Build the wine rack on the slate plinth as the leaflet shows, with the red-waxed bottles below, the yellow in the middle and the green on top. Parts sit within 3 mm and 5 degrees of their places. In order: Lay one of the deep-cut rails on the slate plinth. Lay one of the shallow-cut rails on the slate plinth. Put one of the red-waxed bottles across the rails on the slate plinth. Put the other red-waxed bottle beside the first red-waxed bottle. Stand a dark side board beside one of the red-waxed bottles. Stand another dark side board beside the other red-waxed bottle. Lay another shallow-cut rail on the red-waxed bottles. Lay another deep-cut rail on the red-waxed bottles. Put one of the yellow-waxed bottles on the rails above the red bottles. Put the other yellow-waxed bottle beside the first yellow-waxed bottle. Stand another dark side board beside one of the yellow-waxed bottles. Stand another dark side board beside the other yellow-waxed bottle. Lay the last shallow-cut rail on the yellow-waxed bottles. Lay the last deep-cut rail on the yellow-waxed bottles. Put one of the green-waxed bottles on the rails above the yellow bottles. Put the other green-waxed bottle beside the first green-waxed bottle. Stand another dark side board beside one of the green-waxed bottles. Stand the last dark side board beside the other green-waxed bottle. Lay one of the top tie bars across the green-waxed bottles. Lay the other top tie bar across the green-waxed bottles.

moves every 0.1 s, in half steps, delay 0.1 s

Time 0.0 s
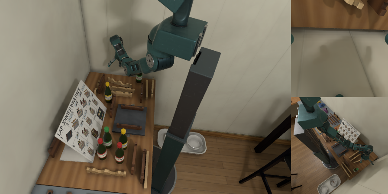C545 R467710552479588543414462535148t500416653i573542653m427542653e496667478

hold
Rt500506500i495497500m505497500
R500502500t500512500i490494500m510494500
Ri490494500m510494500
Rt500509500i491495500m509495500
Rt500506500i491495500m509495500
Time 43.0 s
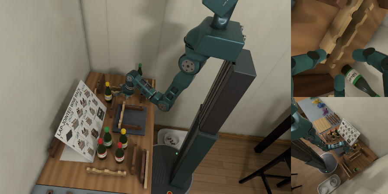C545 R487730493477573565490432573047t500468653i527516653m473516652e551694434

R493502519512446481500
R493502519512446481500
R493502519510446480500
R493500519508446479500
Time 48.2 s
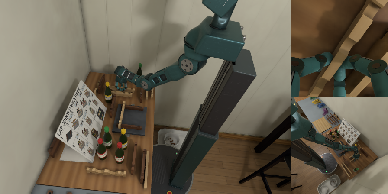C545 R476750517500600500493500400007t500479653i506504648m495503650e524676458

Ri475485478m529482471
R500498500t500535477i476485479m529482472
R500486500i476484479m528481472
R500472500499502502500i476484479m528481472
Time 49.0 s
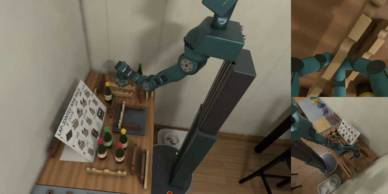C545 R477737516494600499485498401006t500479652i506503648m495503650e528679457

R538464496490548529500i478482480m526479473
R538474495489550530500i478482480m526479473
R539480493489550530500i479482480m526478473
R539484493489548530500i479482480m526478473
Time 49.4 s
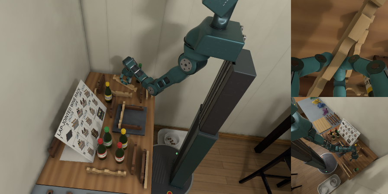C545 R486730515469595498450482416006t500479652i506503648m495503650e537685454

R540488491487548529500t500536475i480482480m525478473
R540490491487550529500i480482481m525478473
R541490489487550529500i480481481m525478473
R544490488490548529500i481481482m524478474
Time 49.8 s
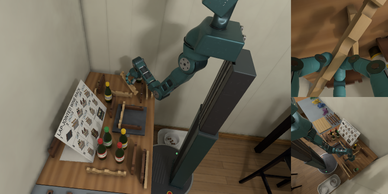C545 R493728514451587504431464437006t500479652i506503648m495503650e547689450

R545492487488548528500t500537475i481481482m524477474
R547492486488550528500i482481482m524477474
R547494486487552527500i482481483m524477475
R548494484487552525500i482481483m523477475
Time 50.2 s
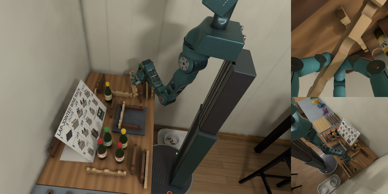C545 R502726511438577517423445468006t500479652i506503648m495503650e556693442

R548494484487552525500i483481484m523477475
R548496484487552525500t500537474i483481484m523477475
R547498483487552522500i484481484m522476475
R545498482487552521500i484481484m522476475
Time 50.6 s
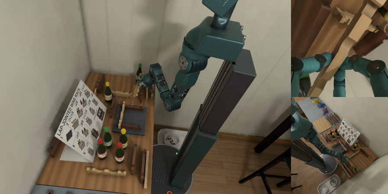C545 R513725508436567538430429507006t500479652i506503648m495503650e563696432

R544498484486552520500i485481485m522476476
R545500482485552521500i485481485m521476476
R544502484485552521500i485480486m521476476
R544502484483554521500i486480486m521476477
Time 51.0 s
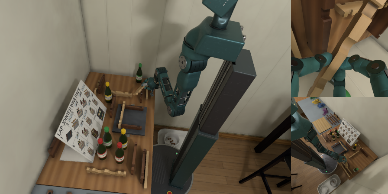C545 R522725505442563552447423535006t500479652i506503648m495503650e567696422

R544502484483552521500t500538473i486480486m520475476
R543502481483552521500i487480486m520475476
R543502481481552520500i487480487m520475477
R542502483481552520500i488480487m520475477
